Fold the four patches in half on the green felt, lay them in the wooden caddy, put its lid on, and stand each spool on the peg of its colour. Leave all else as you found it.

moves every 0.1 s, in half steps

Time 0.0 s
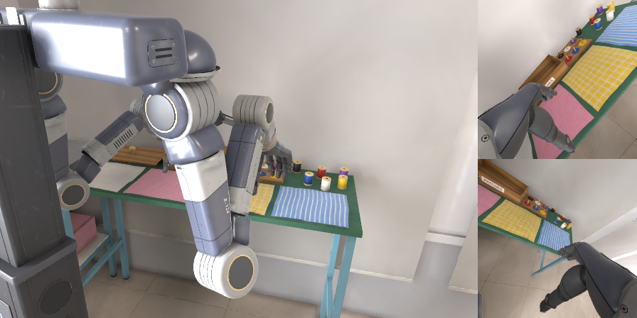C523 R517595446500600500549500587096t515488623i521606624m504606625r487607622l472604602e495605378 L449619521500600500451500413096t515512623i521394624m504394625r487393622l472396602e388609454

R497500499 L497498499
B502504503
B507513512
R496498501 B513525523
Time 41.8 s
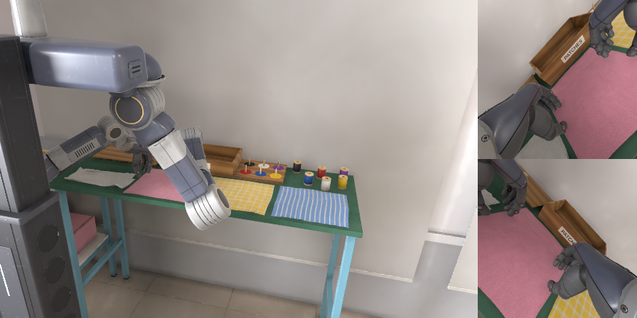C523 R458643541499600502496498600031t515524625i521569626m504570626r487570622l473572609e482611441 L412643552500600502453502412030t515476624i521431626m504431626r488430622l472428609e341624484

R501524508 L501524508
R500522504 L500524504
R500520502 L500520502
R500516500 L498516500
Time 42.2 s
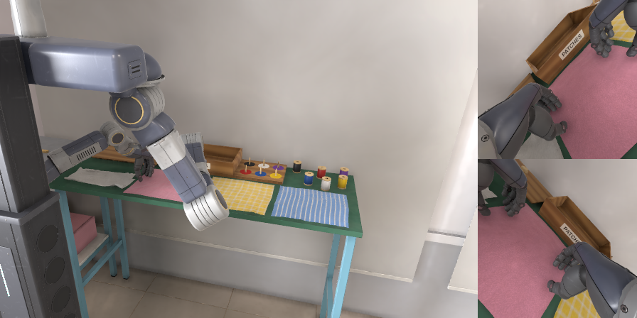C523 R458648542500600502496498600031t515524625i521569626m504570626r487570622l473572609e481612441 L412648553501600502453502412030t515476624i521431626m504431626r488430622l472428609e341624483

R498512498 L498512498
R498508498 L498508498
R498506498500502500500 L498504498
hold
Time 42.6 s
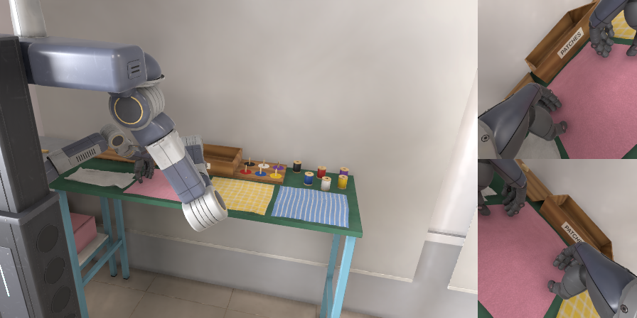C523 R458650542500600503496497600031t514524624i521569626m504570626r487570622l473572609e480612440 L412650553501600503453503412030t515476624i521431626m504431626r488430622l472428609e341624483

Rt501501500
hold
Rt502503500i500497500m500498500r500498500l500498500 Lt500499501i500503500m500503500r500501500l500502500
Rt501505500i500494500m500495500r500495500l500495500 Lt500496501i500506500m500506500r500505500l500505500
Ri500494500m500494500r500495500 Lt500495500
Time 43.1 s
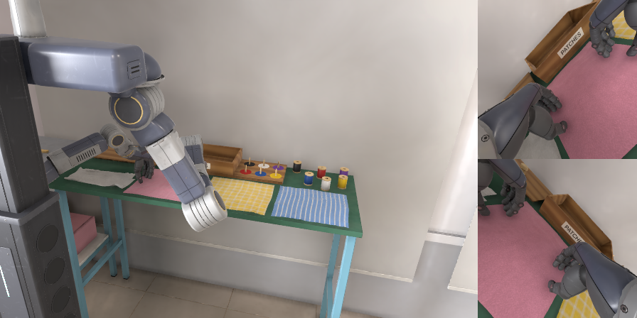C523 R458650542500600502497498600028t514524624i521566626m504567626r487568622l473570609e480612441 L412650553501600502453502412027t515476625i521434626m504434626r488431622l472430609e341624483

Rt501506500i500494500m500494500r500494500l500495500 L500506498t500493500i500506500m500506500r500505500l500505500
R500506500t501506500i500494500m500494500r500494500l500496500 Lt500493500i500506500m500506500r500505500l500505500
Rt501507500i500494500m500494500r500494500l500495500 Lt500498499i500506499m500506499r500505500l500505500
Rt501502500i500494500m500494500r500494500l500496500 L498506500502500498500i500506500m500506500r500505500l500504500
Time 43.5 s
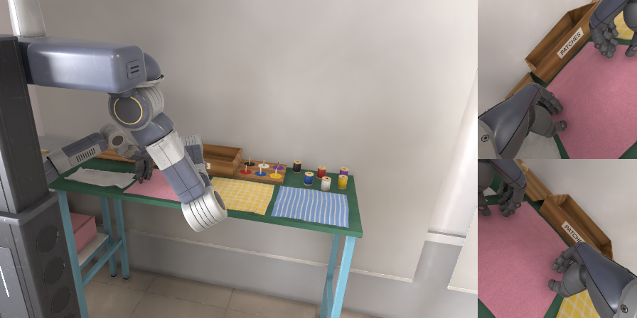C523 R458650542500600502497498600018t514526625i521559626m504560626r487560622l472564609e480612441 L412649553501600502453502412017t514474625i521441626m504441626r488438622l472437609e341624483

Rt501501499i500493499m500494499r500494500l500496500 Li500505500m500506500r500505500l500504500
Ri500493500m500494500r500494500l500496500 Li500505500m500505500r500505500l500504500
R500506500502500500500i500494500m500495500r500494500l500496500 Li500506499m500506499r500505500l500504500
Ri500495499m500495500r500494500l500496500 Li500506499m500506499r500505500l501504500
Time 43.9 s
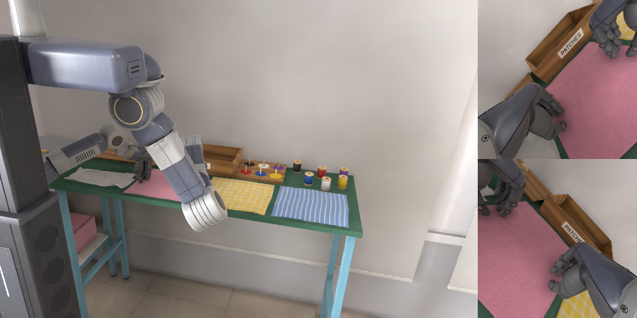C523 R458650542500600503497497600012t514525624i521551626m504552626r487553622l472559609e480612440 L412650553502600503453503412012t515475624i521448625m504448625r488444622l472442609e340624482

Ri500495499m500494500r500494500l500495500 Li500505499m500505500r500505500l501504500
Rt501508499m500499499l500492500 Lt500497500m500501500r500506500l500505500
Rt502514497i500496498m500498498 Lt501490499m501501500r500506500l500507500
Rt502520496i499494498m500498498 Lt501484497i500504499m501502499
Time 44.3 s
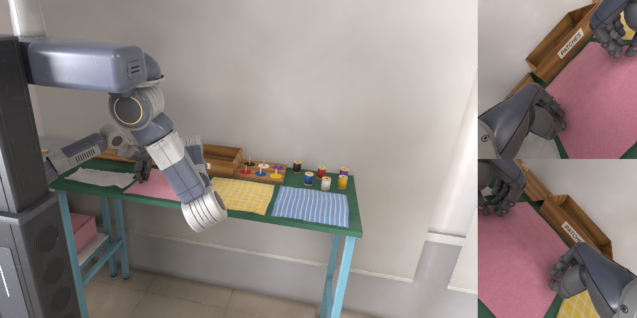C523 R458650542500600503497497600003t515529624i521545624m504548624r487547622l472551609e480612440 L412650553502600503453503412006t515474624i521453624m504452625r487451622l472448609e340624482

Lt502481496i500506498m501504498
Rt500498501i500504501m500501501 Li499506498m500504498
Rt500502502i500501501m500500502 Lt501490497i499507497m500504499
Rt500495501i501514501m500511500r500516500l500512500 Lt501492498i499505498m500501500r500498500l500498501
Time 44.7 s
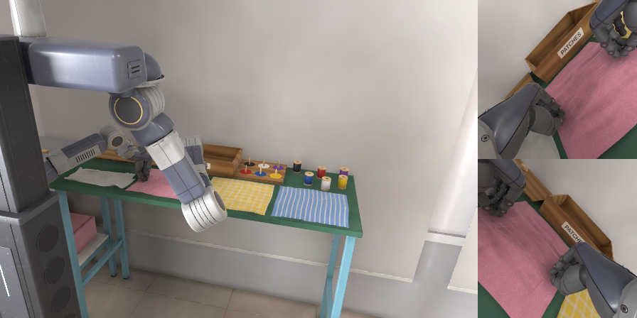C523 R458650542499600503497497600000t515536624i521548624m504548625r487547622l472549609e480613440 L412650553502600503453503412000t515463623i521454624m504455624r488453622l473451609e340624482

R500504498t501486501i501518501m500524502r499522500l500523501 Lt500499500i500495501m499491502r499490501l498491501
Rt501484500i500516501m500521501l500519500 Lt500509501i500483502m499479503r500485501l499485501
Rt501483500i500512500m500511500r501510499 Lt500513501i500480501m500478501r500483500l499481500
Rt500485501m500505500l501503499 Lt500514501i500481501m500482500r501490499l501486499
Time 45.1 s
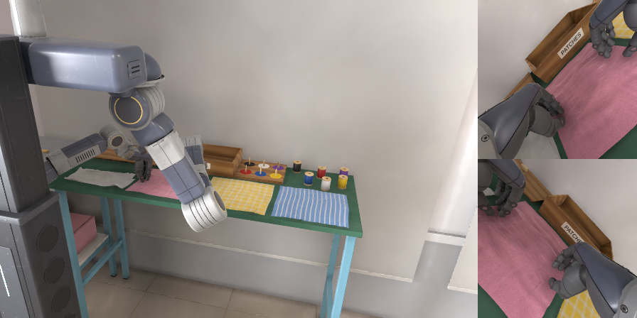C523 R458650542500600503497496600025t515527623i521566625m504568625r487568622l472570609e480613440 L412650553502600503453504412011t515468623i521444625m504440625r487439622l471436610e340624482

Rt500488501i500504500 Lt500510501i500483499m501486499r500492499l501492499
Rt500490501m500501500 Lt500509501i500488499m500494500r500495500
Rt500493501r500499500l500499500 Lt500509501m500500501r500496500
Rt500503501i500498500m500498500r500495500l500495500 Li500501500
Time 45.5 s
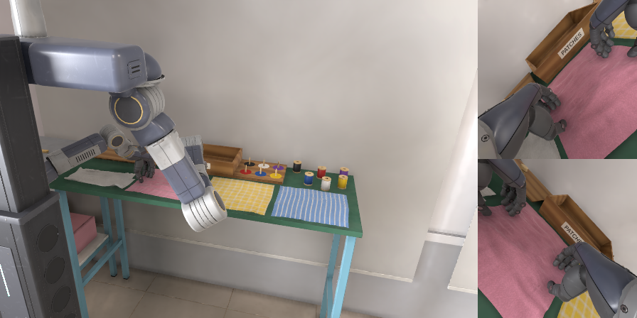C523 R458650542499600503497497600033t515522623i521569625m504570625r488570621l473571609e480613440 L412650553502600503453504412032t515474623i521426625m504428625r487431622l472429609e340624482

Rt500510499i500495499m500497499 Lt499508502i500504501
Rt501514498i499493498m500496499 Lt500500501i500500501m500501499r500502500l501501500
Rt500500501i500502500m500501500r500504500l500504500 Lt501491499i500501500m500502499l501502500
Rt500495502 Lt500501500i500502500m500501500r500499500l500499500
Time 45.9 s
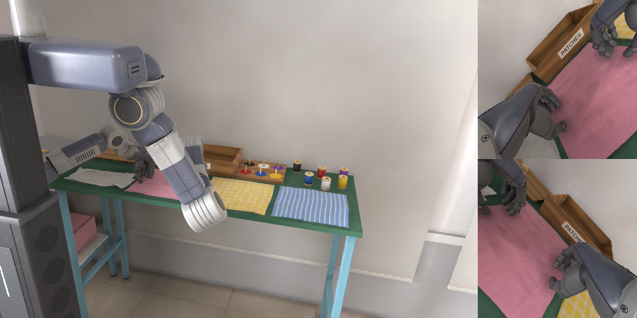C523 R458650542499600503497497600020t516531623i521564624m504567624r488566621l473568609e480613440 L412650553502600503453503412030t515474624i521428625m504431625r488432622l473430609e340624482

Rt499492502l500504500 Lr500498500
Rt499491502 Lt500504501
Rt499491501
Rt499490501 Lt500503501
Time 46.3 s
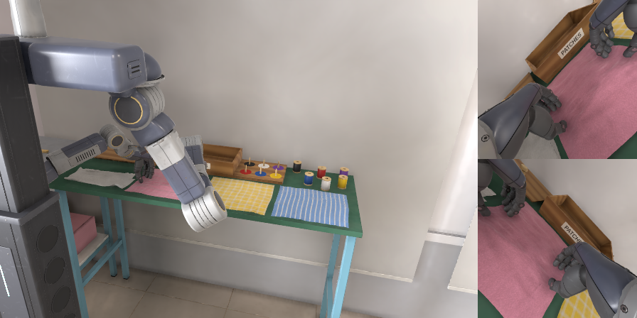C523 R458650542499600503497497600026t515528624i521569625m504569625r488570621l473571609e480613440 L412650553502600503453503412029t515474624i521430625m504431626r488430622l472428609e340624482

hold
Rt500490501 Lt500504501
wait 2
Rt500492501
Lt500505500
R500504496t500492502
R500502496 L498502498
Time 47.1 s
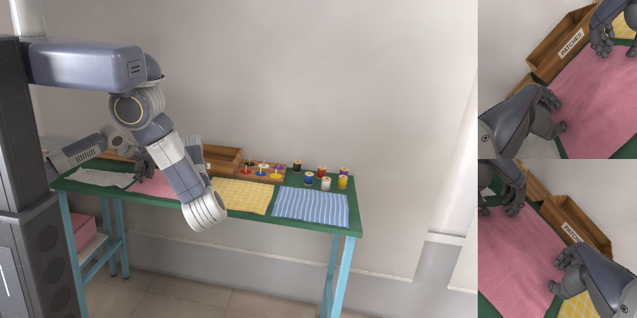C523 R458650542499600503497497600030t515524624i521569625m504569625r488570621l473571609e480613440 L412650553502600503453504412030t515475624i521430625m504431626r488430622l472428609e340624482

R500496498 L498496498
R500492500 L500490500
R500492504 L500490504t499501501
R501494508t500504499 L501492508t500498500
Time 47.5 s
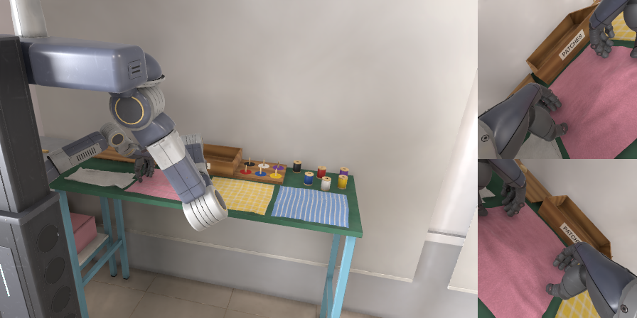C523 R458648543500600503497497600037t515517626i521569625m504569625r488570621l473571609e480613441 L412648554502600503453503412034t515479625i521430625m504431626r488430622l472428609e341624483

R501496512t500507498 L501496512t500497500
R501498510t500506499 L501500512
R501502506 L501502506
R500506502 L500506500t500499500
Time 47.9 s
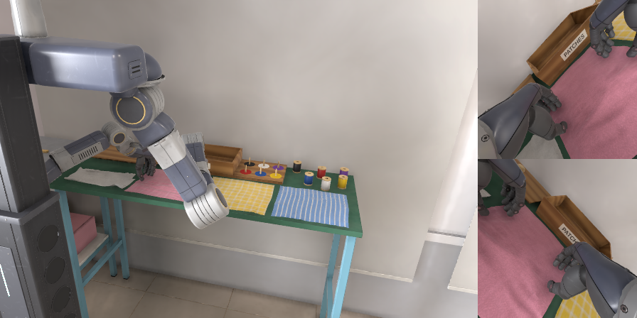C523 R459649545500600503497497600030t515524625i521569625m504569625r488570621l473571609e481612443 L413649556502600503453503412031t515476625i521430625m504431626r488430622l472428609e342624485

R498510498 L498510498
R498510498 L498512498
hold
hold
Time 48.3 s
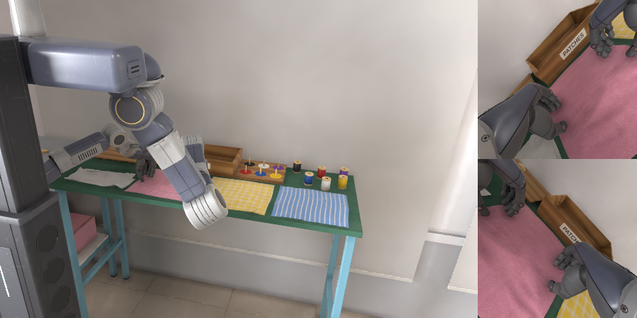C523 R459650545500600503497497600030t514524624i521569625m504569625r488570621l473571609e480613443 L413650556502600503453504412030t515476624i521430625m504431626r488430622l472428609e342624484

R500506500
Rt501500500
Rt501505500i500496500m500496500r500496500l500495500 Lt500495500i500505500m500505500r500505500l500505500
Rt500505500
Rt500505500i500496500m500495500r500496500l500495500 Lt500494500i500505500m500506500r500505500l500505500
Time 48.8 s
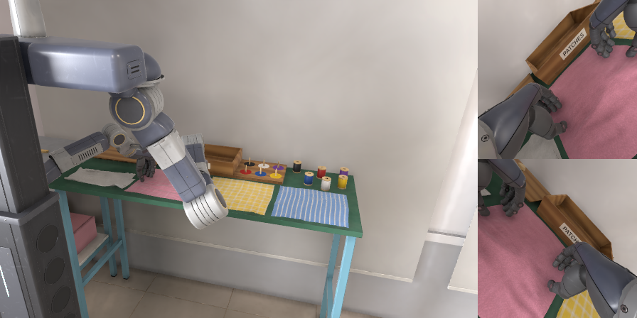C523 R459650545500600503497497600026t515525625i521566625m504566625r488567621l472568609e481613443 L413650556502600503453503412026t515475625i521434625m504435626r488433622l472432609e342624485

Rt500506499i500496500m500495500r500496500l500495500 Lt500493500i500505500m500506500r500505500l500505500
Rt500502499i500496500m500495500r500496500l500495500 Lt500498500i500505500m500506500r500505500l500505500
Ri500496500m500495500r500496500l500495500 Lt500498499i500506500m500506500r500505500l501505500
Rt500501500i500496500m500495500r500496500l500495500 Li500506500m500506500r500505500l501505500
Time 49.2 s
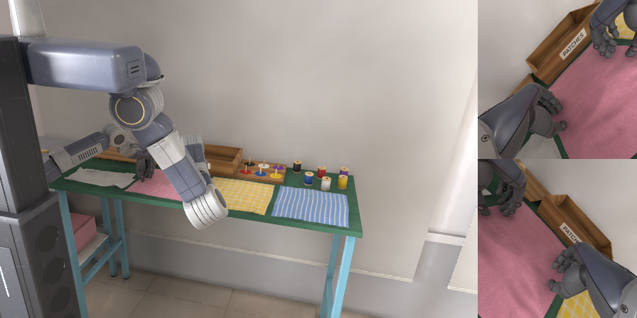C523 R459650545500600503497497600021t515525624i521562625m504560625r488562621l472562609e481613443 L413649556502600503453503412019t515475625i521440626m504442626r488439622l472438609e342624485

Rt500501500i500496500m500495500r500496500l500495500 Li500506500m500506500r500505500l500505500
Rt500501500i500496500m500495500r500496500l500495500 Li500506500m500506500r500505500l500505500
Ri500495500m500495500r500496500l500495500 Li500506500m500506500r500505500l500505500
Ri500495500m500495500r500496500l500495500 Li500506499m500506499r500505500l500505500
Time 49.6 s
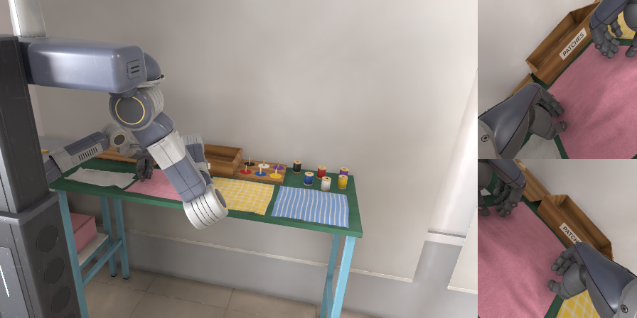C523 R459650545500600503497497600015t515525624i521556625m504554625r488557621l472555609e480613443 L413650556502600503453503412012t515475625i521447626m504449626r488446622l472444609e342624485

Ri500495500m500495500r500496500l501495500 Lt500496500i500505499m500502500r500506500l500506500
Ri500495500m500495500r500496500l501495500 Lt500490499i500504499m500502499r500506500l500505500
Ri500495499m500496500r500496500 Lt501484497i500505498m500502499
Ri500495499r500496500 Lt501480495i499508497m500505498
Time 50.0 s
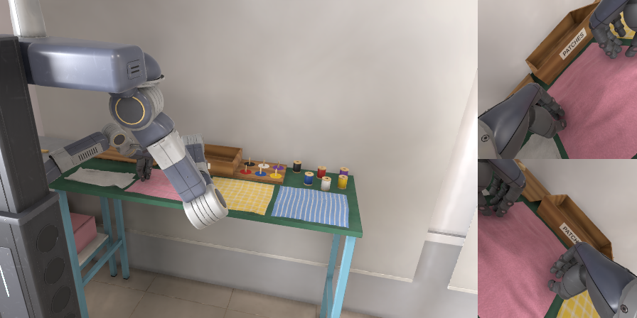C523 R459650545500600503497497600010t515525624i521551626m504548625r488553621l473550609e480613443 L413650556502600503453503412005t515472625i521452625m504452625r487452622l472450609e342624485

Rt501509499m500499499r500495500 Lt501484495i499506497
Rt501515497i499496498m501498498
Rt502520495i499494497m501496498 Lt502489497i500506497
Rt501516496i499495498
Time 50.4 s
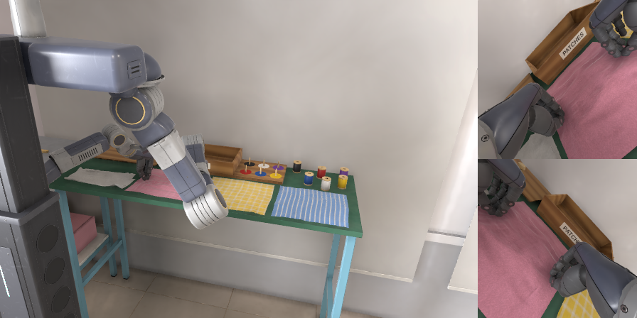C523 R459650545500600503497497600000t515535623i521545624m505545624r488547621l473549609e480613443 L413650556502600503453503412000t514463623i520454624m504456624r488453622l472451609e342624484

Rt500499502i500502502m499501502
Rt500501502i500501500
Rt500502502
Rt500504501
